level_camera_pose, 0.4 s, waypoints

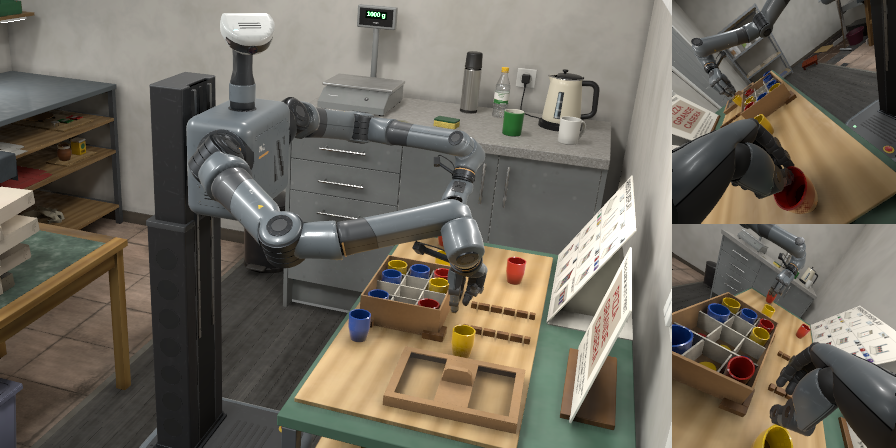R 298 765 1484, -4 100 8, 47 -6 88, 24, tips 16 26 123, 25 67 124, 6 67 124, -13 40 66. L 343 806 2010, -7 100 -1, 32 3 95, 0, tips 17 -42 123, 24 -54 125, 6 -54 124, -13 -40 62. Base. Camera 878, 2 37 93, 100 -5 0
R575691621496600508547494588024t500500500i500500500m500500500r500500500 L586701752493600499532503595000t500500500i500500500m500500500r500500500 B500500500

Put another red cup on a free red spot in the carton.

R579694613497600506555497583024 L584688747493600498530503595000t504475488i499515493m500511494r500499496
